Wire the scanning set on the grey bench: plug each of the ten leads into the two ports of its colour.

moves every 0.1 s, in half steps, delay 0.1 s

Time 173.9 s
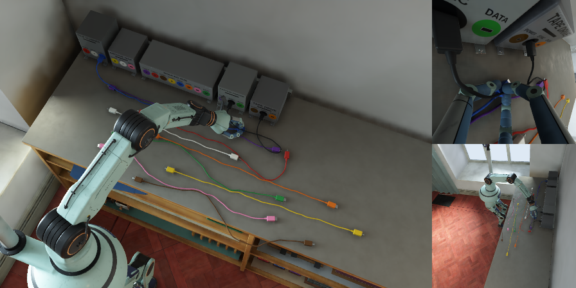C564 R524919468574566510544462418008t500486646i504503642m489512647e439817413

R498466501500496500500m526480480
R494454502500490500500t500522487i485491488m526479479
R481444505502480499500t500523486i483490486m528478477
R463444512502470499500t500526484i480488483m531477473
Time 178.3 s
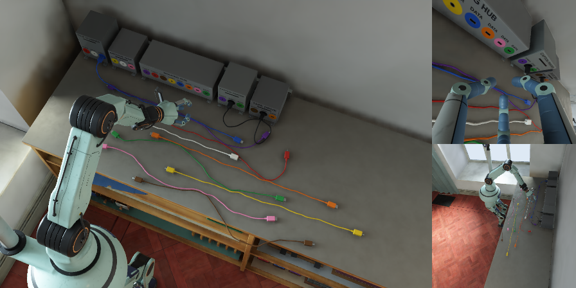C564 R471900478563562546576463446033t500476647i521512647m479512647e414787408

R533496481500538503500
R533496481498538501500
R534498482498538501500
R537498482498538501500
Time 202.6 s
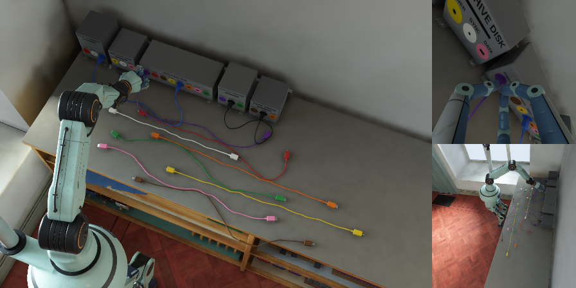C564 R423902522530556577591460493011t500483645i505502639m484509645e399798421

R562484431497520503500t500499501i502502502m500500501
R577496437497522503500t500508497i491495495m510494495
R584504442497522503500t500499501i503502502m499500501
R584506444497522503500m497502502
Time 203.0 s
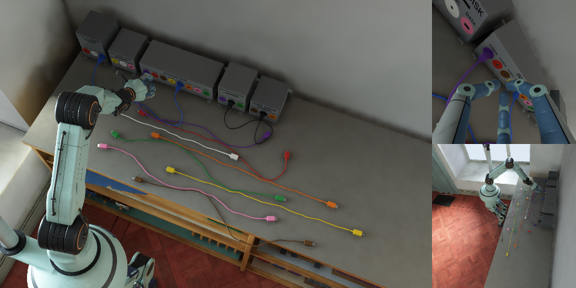C564 R435898507539558572590461482010t500486645i509505644m488507645e402790415

R584506444498522501500
R584504444498522501500
R585504443497522503500
R585506443497522503500i501500500
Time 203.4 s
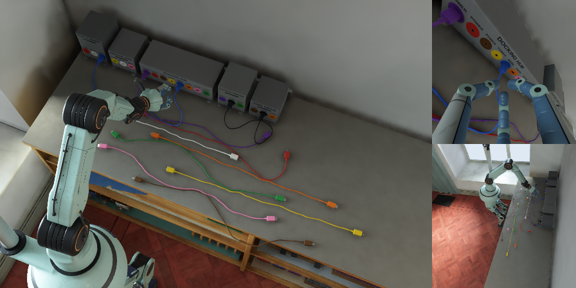C564 R453899495549559564587462468017t500483647i514508647m486508646e409788411

R585506443496522501500
R584506444496522501500
R584506444497522503500
R585506443497522503500
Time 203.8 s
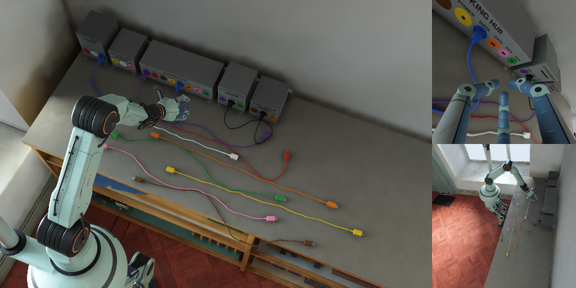C564 R472900482558562554581463456017t500483647i514508647m486508646e416787408

R582506446498522501500
R584506444498522501500
R582504446497522503500
R585504443497522503500
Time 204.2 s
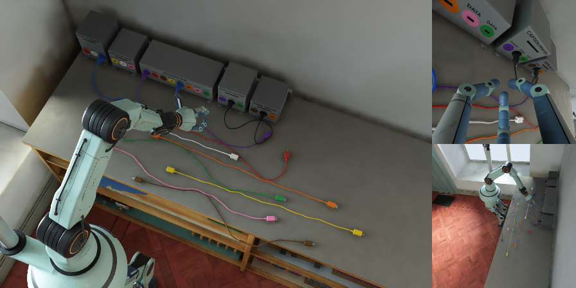C564 R490902470564563543574463444017t500483647i514508647m486508646e424788405

R584504444498522501500
R585506443498522501500
R584510444497522503500
R579516448496520501500
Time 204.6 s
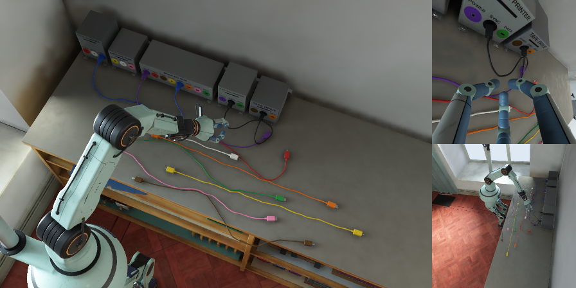C564 R509903457569565531564464433018t500483647i514508647m486508646e432790401

R562530459497516500500
R541540471498512501500
R521538485
R506526495
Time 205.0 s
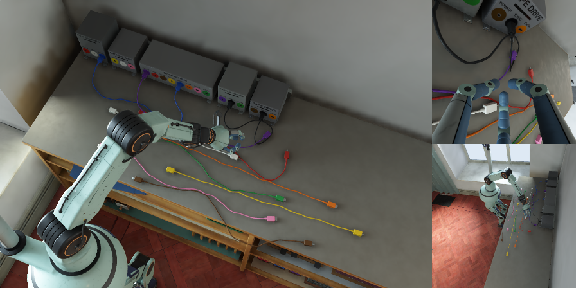C564 R523909448571567521556463426018t500483647i514508647m486508646e440797400

R500512500
R498504501
hold
hold
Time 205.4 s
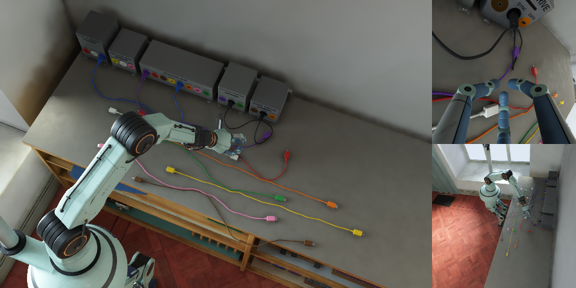C564 R524912447571567520556463426018t500483647i514508647m486508646e441799401

R506502501
R513502503
R519502505
R525502505
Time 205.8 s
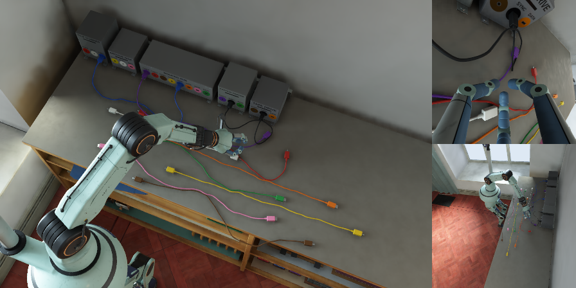C564 R525913447571567520556463426018t500483647i514508647m486508646e442800401

R528504506
R528506506
R522510505
R518514503
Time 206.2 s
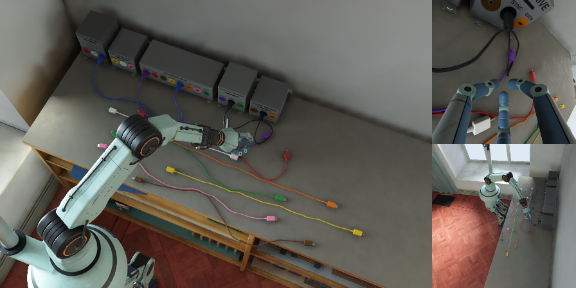C564 R531914449571567520556463426018t500483647i514508647m486508646e445804401

R513520503
R507522502
R501520502
R500514500t500505500i495497500m504498500
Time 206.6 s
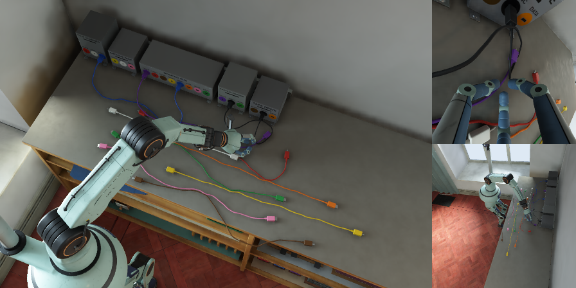C564 R533918449571567520556463426018t500483647i514508647m486508646e447808402

R500508500
R500506500t500505500i495497500m504498500
Rt500505500i495497500m504497500
Rt500505500i495497500m504497500
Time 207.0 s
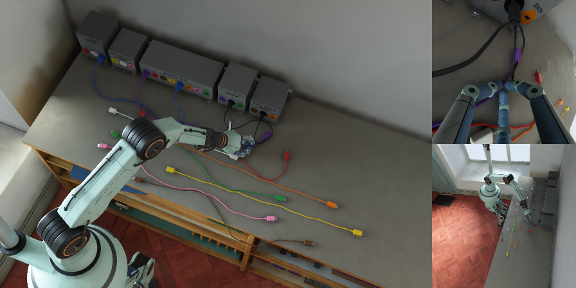C564 R533920449571567520556463426007t500489647i510505647m489506647e447809402

Rt500505500i495497500m504497500
Rt500505500i496498499m505497500
Rt500506500i493496499m505497500
Rt500507499m506497499
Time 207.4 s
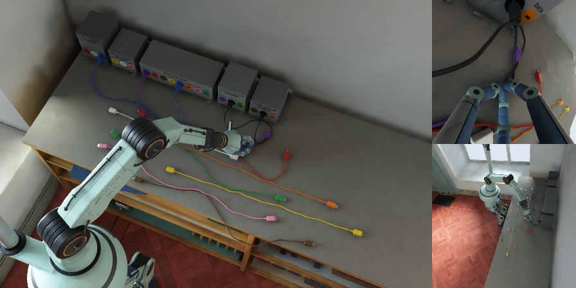C564 R533920449571567520556463426000t500493648i507504648m493504648e447810402

R499500498t500505498i495496498
R492496496t500514493i484490489m516490490
R482490497t500519489i477486483m523486484
R471486496t500520488i476485482m524486483
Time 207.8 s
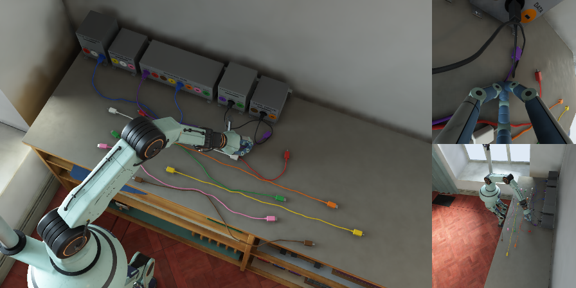C564 R532919449571567520556463426000t500495649i505504649m494504649e447809402

R462488492t500523486i473483478m527484479
R458492490t500525483i470481474m530482475
R457494491t500501498i498498497m502498498
R454498491
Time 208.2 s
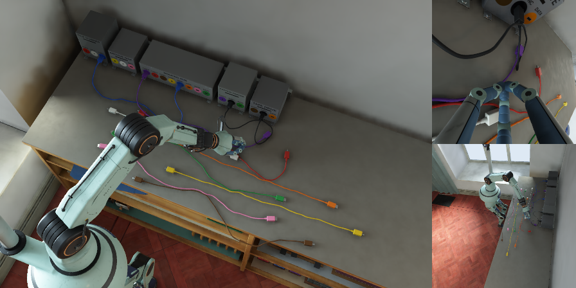C564 R524917447571567521556463426000t500495648i505504649m494504648e443803402

R456498490i498498498
R457500489t500516491i480488486m520488486
R456500490t500517490i479487485m521487485
R457506491t500511494i486491491m514492491
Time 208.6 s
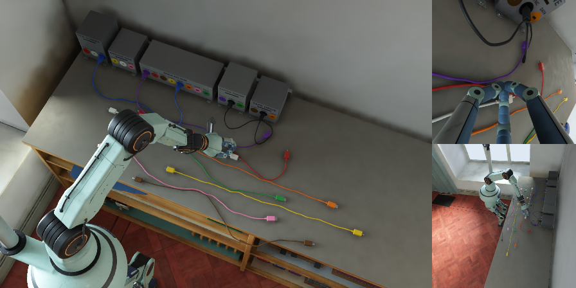C564 R514916445571567521556463426000t500494647i506504648m494504648e439799403

R462508492t500505497i494496496m507496496
R472510494t500503498i495497497m505497497
R481510495t500504498
R490506498i494496496m506497496
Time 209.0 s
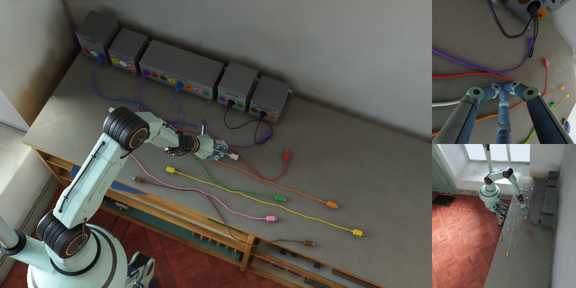C564 R507918443571567521556463426000t500493647i506504648m493504648e436798404

Rt500513495i485491492m514492492
Rt500523487i472484479m527485480
Rt500532477i463478464m536479465
R502498499t500531478i464478465m536478465
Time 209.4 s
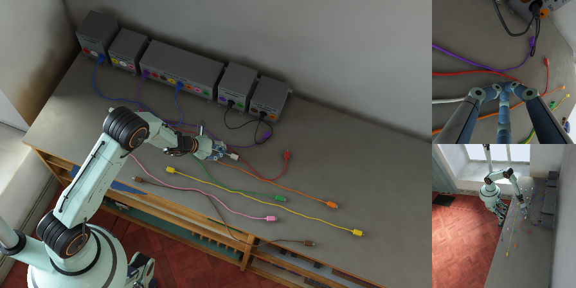C564 R506918443571567520556463426000t500496647i505505648m494504648e436798404

R503484500t500523484i470481473m529482474
R510470502t500505494i490492490m510493490
R533470506t500490499i507502498m494502498
R559482511t500488500i510505499m491505500
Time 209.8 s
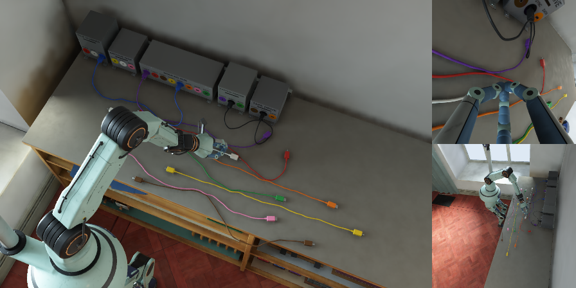C564 R508914444571567520556463426000t500494646i506504647m494504646e435795403

R574492517m492505501
R576500518t500496501i505503501m495503501
R572504516t500499500
R567504515
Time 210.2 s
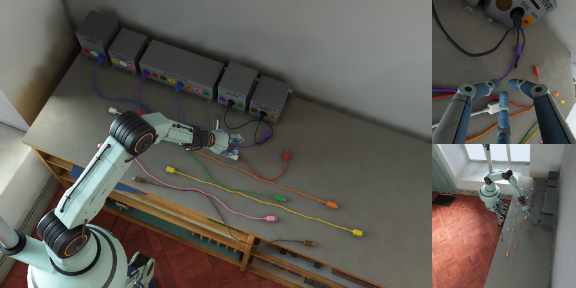C564 R523913447571567520556463426017t500484647i514508647m486508647e441799401

R549514512
R529526507
R513528503
R504524502
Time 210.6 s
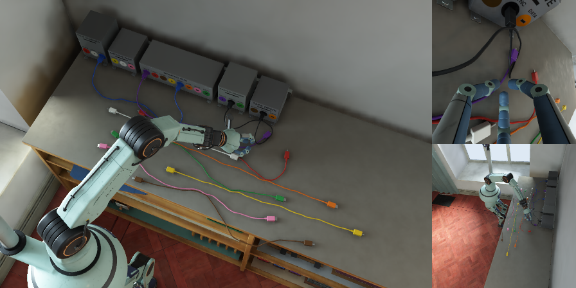C564 R532917449571567520556463426017t500483647i514509647m486508647e446806401

R500516500
R498510501
hold
R499508498
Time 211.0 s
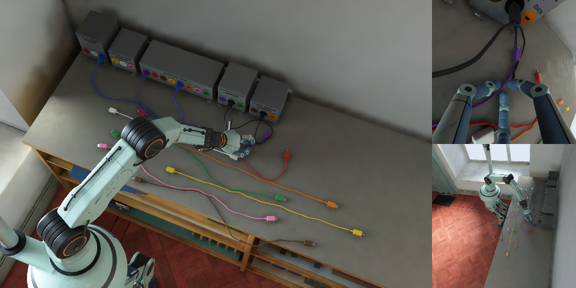C564 R533919450572567521556463425016t500485646i514509647m486509647e447809402

Rt500503501i496497500m503497500
Rm504497500
R499508498t500503501i495497500
Rt500504501i495497500m504497500
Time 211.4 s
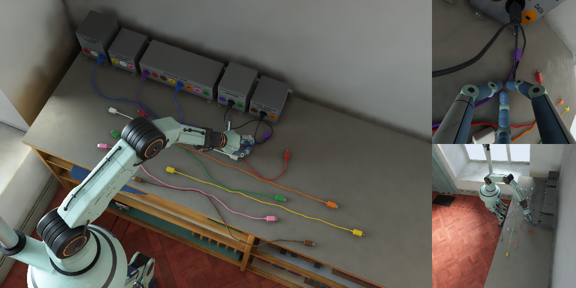C564 R533920449572567521556463425009t500489646i511506647m489507647e447809402

Rt500504501i495497500m504497500
R502506499t500504500i495497499m504497500
Rt500505500i494497499m504497500
Rt500505500i494496499m505496500
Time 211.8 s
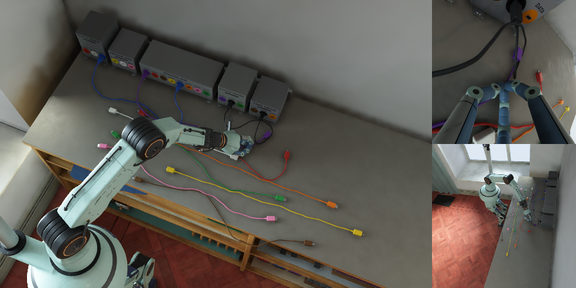C564 R533920449572567521556463426000t500494647i507505648m493505647e447810402

Rt500505500i493496499m505496499
Rt500505499i493495498m506495499
Rt500513493i482489489m515490490
Rt500524484i469481474m529482476
Rt500533475i460476459m538477461
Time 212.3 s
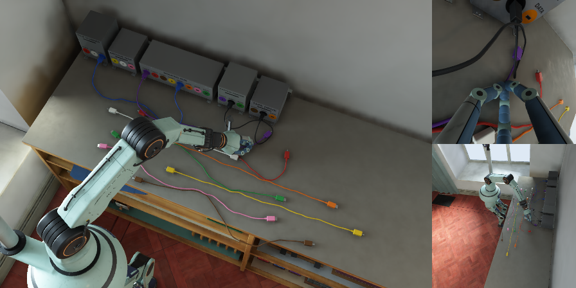C564 R533920449572567521556463426000t500496648i506505650m495505649e447810402

Rt500532476i461476460
Rm537476462
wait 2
R496504498
R490504498
R480504498
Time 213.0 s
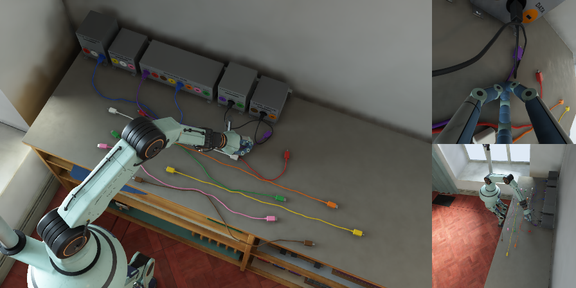C564 R532920449572567520556463426000t500497647i506505649m495505649e447810402

R472504497
R465504498
R460504499
R459504500
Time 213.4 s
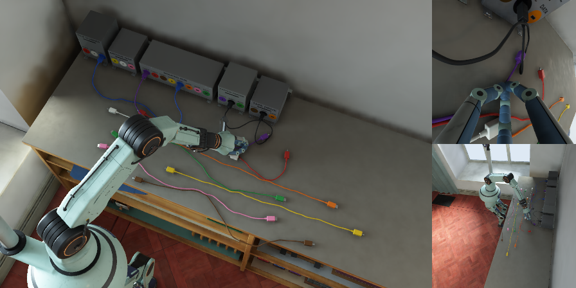C564 R527920449572567521556463426000t500497647i506505649m495506649e445808403

R456504503
R455504506
R457504507
R458504509
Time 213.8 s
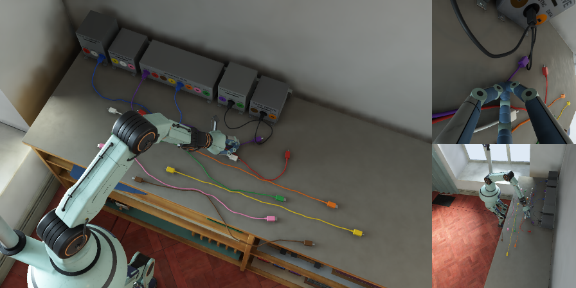C564 R518920450572566521556463426000t500497647i506505649m496506649e441805405

R458504511
R459504513
R462504513
R469504510
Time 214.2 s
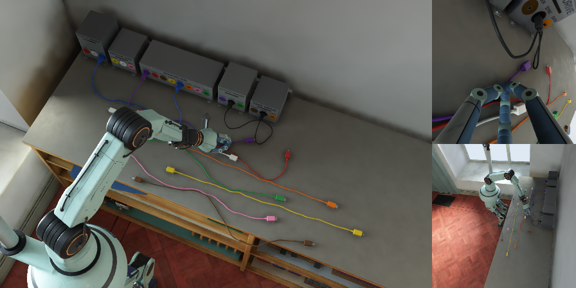C564 R510920452572567520556463426000t500497647i506505649m496506649e437803407

R479504506t500530477
hold
R494504499
hold
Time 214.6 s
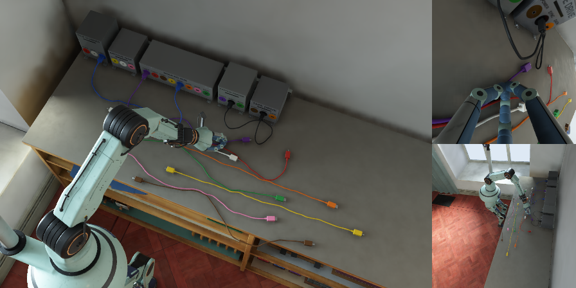C564 R506920453572566520556463426000t500497647i506505649m496506649e435802409

R497504500
Ri462476462m536476463
R497502500t500519485i472482474m526482475
R497498500t500495497i496496491m503495492
R496496498500502500500t500483500i513506497m486505498
R498492494t500483500i515508499m483508500
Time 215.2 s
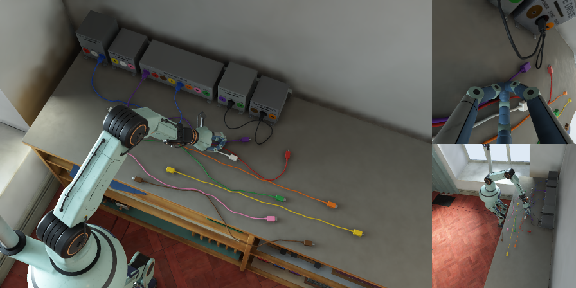C564 R506920453572567520556463426000t500493646i507504646m494504646e434802409

R501484492500504500500t500485501m486508502
R505478491500508500500t500489500m490505501
R515478493500510500500t500496500m495503500
R525486495500510500500m499501500
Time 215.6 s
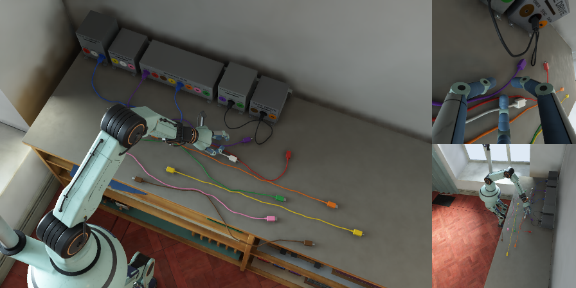C564 R507916451573567517552463423033t500475646i521512646m479512646e433800408

R530492496500510500500m501500500
R532494497500510500500t500501500
R530494496500510500500
R530494496500510500500
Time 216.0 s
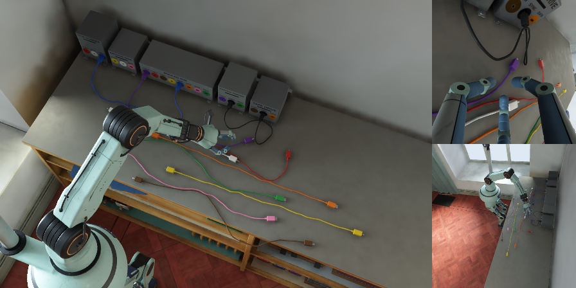C564 R513914451574567512546463420034t500475646i521512647m479513646e435800407

R529494497500508500500
R526496497500508500500
R522496498500506500500
R514496499500504500500
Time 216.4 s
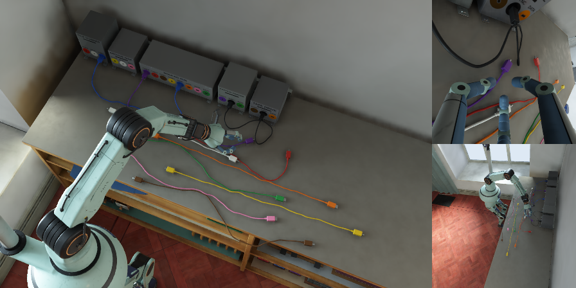C564 R519913450574567507541463417033t500475646i521512647m479513646e437802406

R507498499
hold
hold
R515502503500490500500
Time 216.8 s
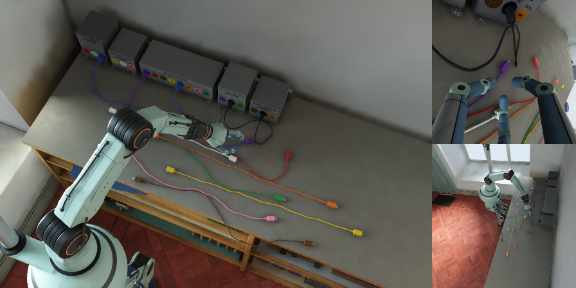C564 R520913449574567506540463416033t500475646i521512647m479513646e438803406

R533504506500480500500
R543506509500474500500
R543508509498472501500
R538512508498478501500
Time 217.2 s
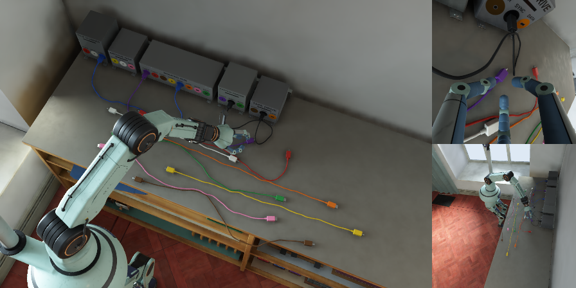C564 R527914451572567517552463423033t500475646i521512647m479513646e442804404

R530514509500486500500
R519516510
R509520508
R504516507
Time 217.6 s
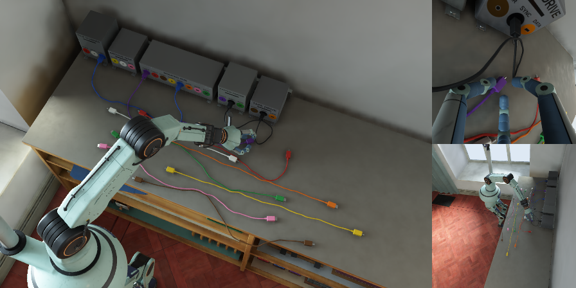C564 R533917453570568523559463428033t500476646i521512647m479513646e446808402

R501512504
Rt500499501
hold
Rm499499500
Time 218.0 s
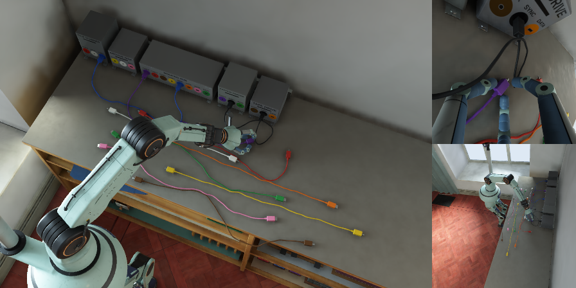C564 R533919454570567523559463428031t500478646i521512646m479513646e447810403

R502506499t500503501i495497500m504496500
Rt500510501i490494500m509493500
Rm509494500
Rt500509496i486492493m513492494
Rt500521488i474486482m527483481
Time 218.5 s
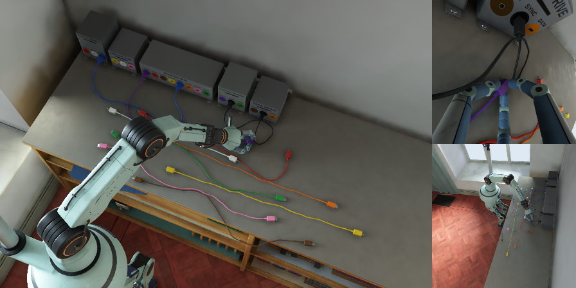C564 R533919454570567523559463428017t500485647i514508647m485510647e447811403

Rt500525484i473485478m531480475
R500500500t500518490i485491490m523483483
Ri488493492
Rt500520489i488493492m526482481
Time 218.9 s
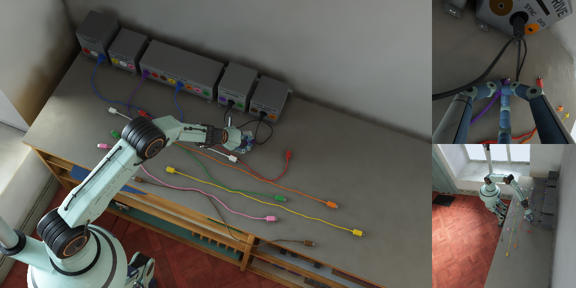C564 R533919454571567523559463428006t500487646i502501639m487511647e447811403

Rt500522487i485491490m528481478
hold
Rt500524485i483490487m530479475
R498500494t500526482i481489484m533478471
R495496484t500527482m533477471
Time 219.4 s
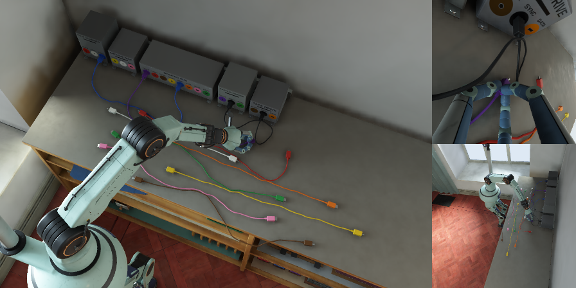C564 R533919454571567523559463428006t500487646i502501640m487511647e447811403

R487488469500496500500
R484476459499490498500t500525484i485491489m531478474
R485456460499482496500t500520489i492495496m525482481
R484444471498474494500
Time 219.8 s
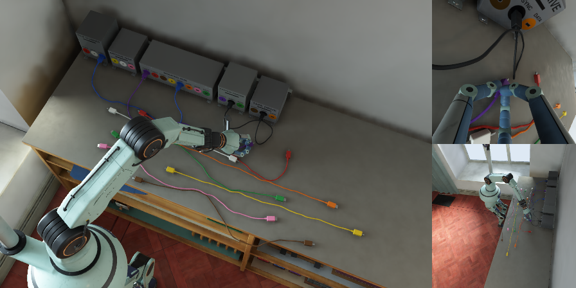C564 R531916448570567525561462430005t500487646i501501638m487511647e446805400

R473444502496468493500t500520488
R463454533495466491500t500522487i490494494m527481479
R452468555495464491500t500521487i492495495m526481480
R447482562497464490500i492495496m525481481
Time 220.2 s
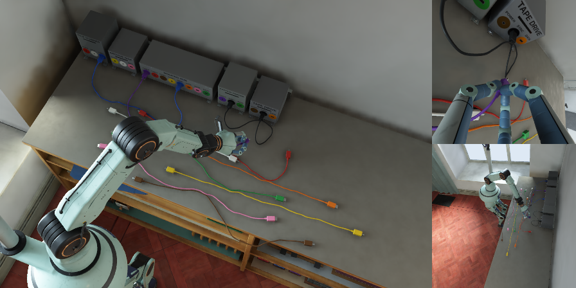C564 R525905449567563539573457446005t500487646i501501639m487511647e443794395

R445492563498464491500t500522487i491494495m527480479
R445494563498464491500t500521487i492495496m526481480
R445496563498464491500t499522486i491495494m527480478
R445498566497462490500t499521487i492495496m526481480
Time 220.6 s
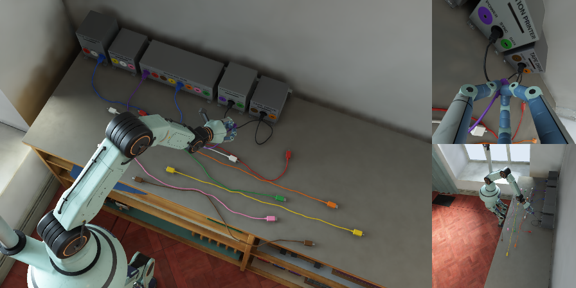C564 R513902463558560555581451468005t500486646i501501639m487511647e439792397

R449504567497462490500t499522486i492495495m527480478
R457510571498464491500t499521487i493496496m526481479
R475524564498474494500t499522486i492495495m527480478
R493532555499484496500t499525484i489493493m530478475
